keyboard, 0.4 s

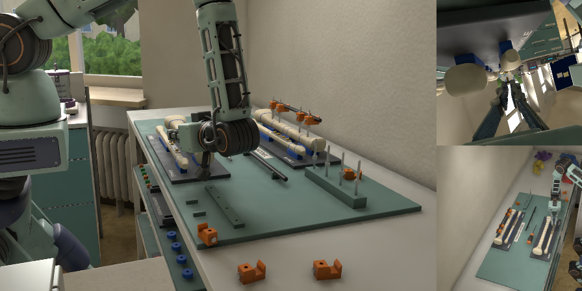R -104 259 939, -49 21 85, -87 0 -50, 8. Base. Camera 357, 0 29 96, 100 0 0

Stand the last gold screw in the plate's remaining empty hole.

> f7 x1
